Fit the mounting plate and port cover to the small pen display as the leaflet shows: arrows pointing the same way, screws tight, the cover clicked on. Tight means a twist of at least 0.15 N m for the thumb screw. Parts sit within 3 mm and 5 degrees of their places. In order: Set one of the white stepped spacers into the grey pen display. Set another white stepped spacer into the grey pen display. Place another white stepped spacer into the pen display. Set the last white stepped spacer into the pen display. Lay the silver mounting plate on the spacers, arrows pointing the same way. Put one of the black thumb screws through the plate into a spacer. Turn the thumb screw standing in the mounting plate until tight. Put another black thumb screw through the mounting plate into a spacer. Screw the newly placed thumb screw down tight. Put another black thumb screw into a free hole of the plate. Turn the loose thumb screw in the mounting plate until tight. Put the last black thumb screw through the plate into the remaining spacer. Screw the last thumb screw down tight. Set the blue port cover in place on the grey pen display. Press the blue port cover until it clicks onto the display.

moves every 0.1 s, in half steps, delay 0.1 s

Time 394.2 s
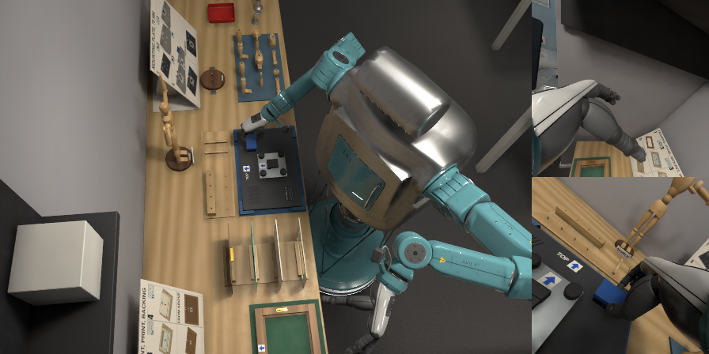C563 R495885481491599492401491492020t516522624i515570625m507545563e581811521 L539747287414549484476489596096t515512623i521394624m504394625e644728308

R506508500505502512500
R503508500
R501510498
R500510500
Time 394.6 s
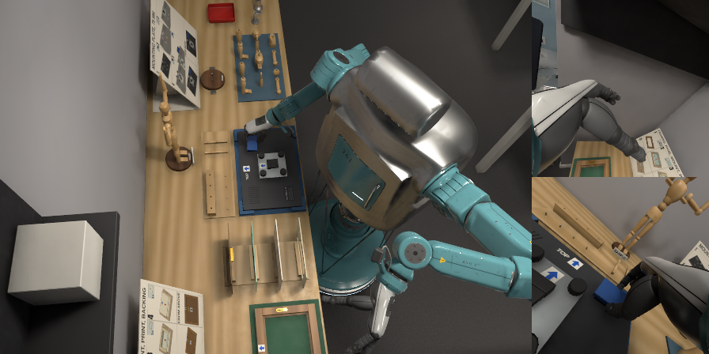C563 R496887481484599495402484493020t517522624i515570625m507545563e586813516 L539747287414549484476489596096t515512623i521394624m504394625e644728308

R499506502
R496502505
R493502505498500499500t501527492
R493502505497500492500e468490528
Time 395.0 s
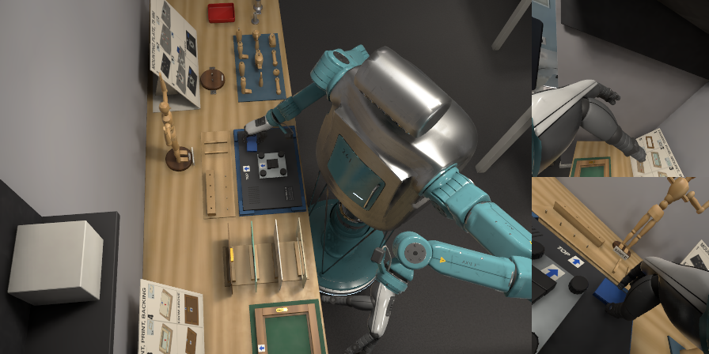C563 R495888481484599495402484493020t516522624i515570625m507545563e585814517 L539747287414549484476489596096t515512623i521394624m504394625e644728308

R493504505495500485500
R492506503493500481500
R493506502493500481500
R497506500493500486500
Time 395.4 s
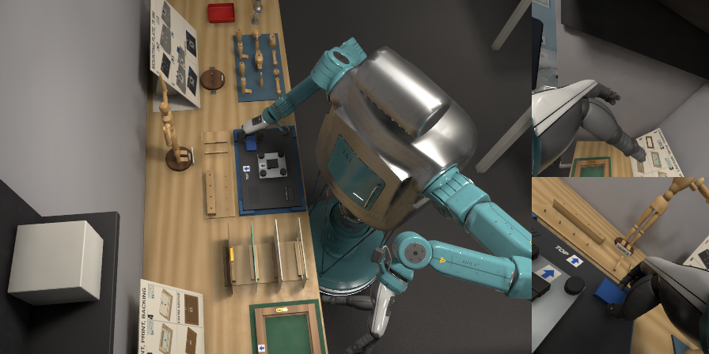C563 R494889482495599491400494493020t515522624i515569625m507545563e575810525 L539747287414549484476489596096t515512623i521394624m504394625e644728308

R499506502495500490500
hold
R500500500
hold
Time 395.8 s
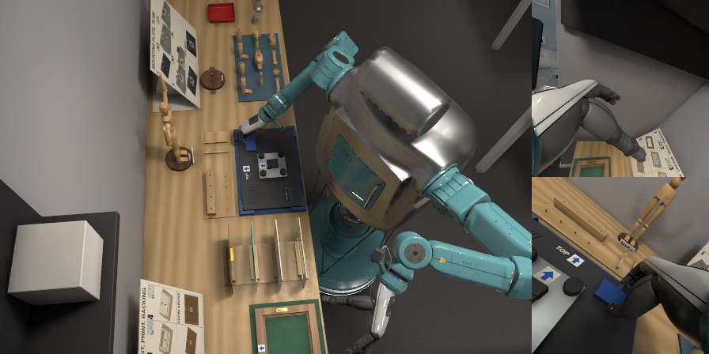C563 R494890482501599488400500493020t515522624i515570625m507545563e572809527 L539747287414549484476489596096t515512623i521394624m504394625e644728308

hold
hold
Rt501514497i501486497
Rt500501500i500499500
Rt500499500i500501500
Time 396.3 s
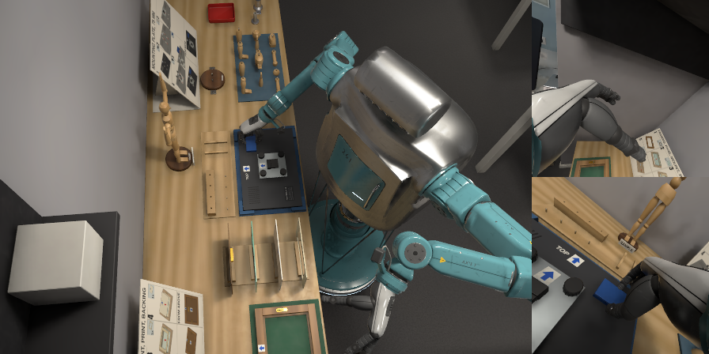C563 R494890482501599488400500493020t515522624i515570626m507545563e572809527 L539747287414549484476489596096t515512623i521394624m504394625e644728308

Rt500499500i501501500
Rt500498500i500502500
Rt500498500i500502500
Rt500496500i500504500
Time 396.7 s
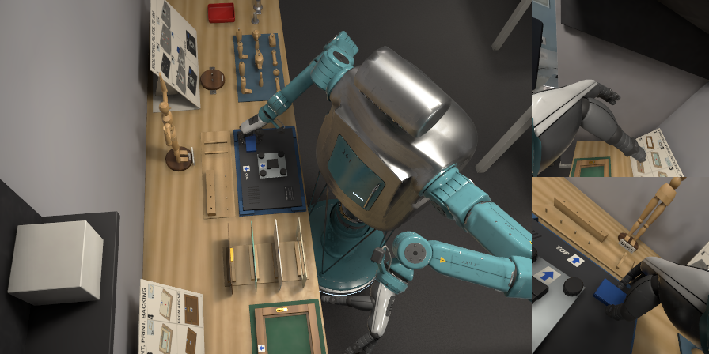C563 R494890482501599488400500493025t515519625i515573626m507545563e572809527 L539747287414549484476489596096t515512623i521394624m504394625e644728308

Rt500498500i500503500m500499502
Ri500501500m500499506
Rt500501500
R500496500m500500506
